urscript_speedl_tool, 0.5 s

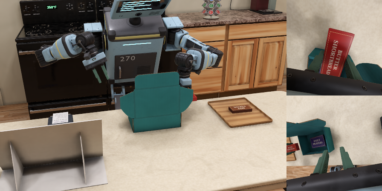R -210 561 1482, 38 91 -19, -92 34 -19, 31. L 192 696 1529, 1 100 0, 21 0 -98, 51. Base. Camera 1559, -1 40 91, 100 3 0

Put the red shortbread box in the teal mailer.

speedl(in_tool([0.000, 0.000, 0.000, 0.00, 0.00, 0.00]), a=5) # right
rq_move(184) # right
speedl(in_tool([-0.253, 0.005, 0.033, 0.00, 0.00, 0.00]), a=5) # left
rq_move(145) # left
set_base([0.000, 0.000, 0.000])
